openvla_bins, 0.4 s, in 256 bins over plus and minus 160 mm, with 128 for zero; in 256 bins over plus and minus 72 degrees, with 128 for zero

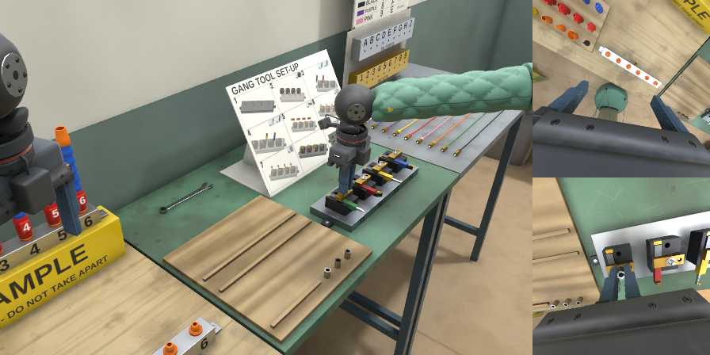R 188 20 1124, -1 85 53, 62 -41 67, 12. L -258 86 522, 0 85 53, 39 -49 78, 110. Camera 1559, 0 -85 -53

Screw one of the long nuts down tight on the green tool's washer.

128 128 128 128 198 172 0 128 128 128 128 128 128 255
